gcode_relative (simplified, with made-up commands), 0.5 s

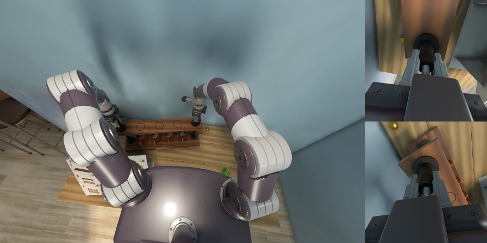R 487 -33 286, 0 0 -100, -98 18 0, 26. L 403 440 286, 0 0 -100, -100 -7 0, 26. Base. Camera 12 10 971, 54 5 -84, 9 -100 0

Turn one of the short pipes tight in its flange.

T1 G91 G1 X0.1 Y0.0 Z-0.3 A0.0 B-0.1 C-39.7 S13.2
T2 G91 G1 X0.0 Y0.0 Z-0.2 A-0.4 B0.2 C-39.1 S12.9
